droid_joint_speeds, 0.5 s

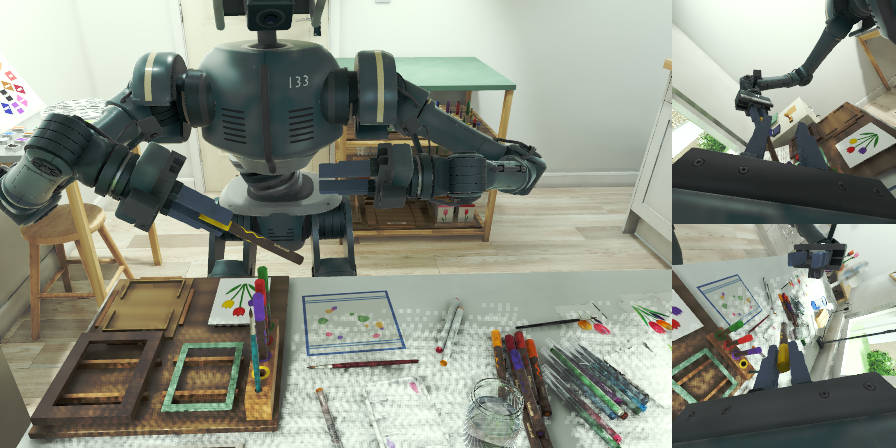R joints 66 34 -44 95 -72 77 -111, 479 -40 281, -4 85 -53, 29 52 81, 15. L joints 36 60 -31 118 146 -51 58, 385 107 298, 0 -100 -1, -56 1 -83, 34. Torso joints 310. Base. Camera 1084 92 601, -88 4 -48, 4 100 0

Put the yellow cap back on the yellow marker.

[0.47, -0.38, -0.49, -0.51, -0.47, 0.50, -0.46, 1.00, 0.00, 0.00, 0.00, 0.00, 0.00, 0.00, 0.00, 0.69, 0.000, 0.000, 0.000, 0.000]
